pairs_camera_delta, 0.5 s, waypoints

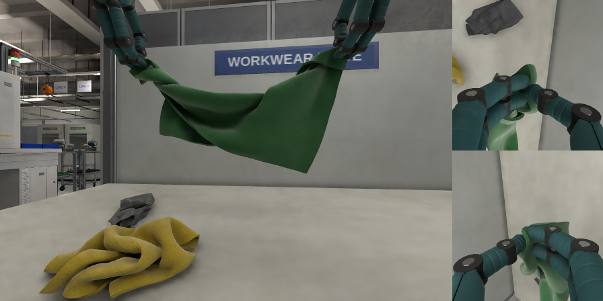R 221 -189 305, 6 77 64, -5 64 -76, 0, tips 0 -8 143, 12 7 144, -12 9 145. L -183 -186 337, 6 76 65, 7 -65 76, 0, tips 0 7 143, 12 -6 144, -12 -7 144. Base. Head 5 0. Camera 984, 0 -100 0

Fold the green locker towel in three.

R: position x=+0 y=+0 z=+0 rotation rx=+0.1 ry=+0.5 rz=+0.1 thumb thumb_x=+0 thumb_y=+25 thumb_z=-15 index index_x=+0 index_y=-17 index_z=-9 middle middle_x=+0 middle_y=-20 middle_z=-10 | L: position x=-1 y=+0 z=-1 rotation rx=-0.5 ry=-0.5 rz=+0.0 thumb thumb_x=+0 thumb_y=-24 thumb_z=-16 index index_x=+0 index_y=+18 index_z=-10 middle middle_x=+0 middle_y=+18 middle_z=-9 | base forward=+7 left=-79 turn_left=+0.1 | head pan=+0.0 tilt=+0.1
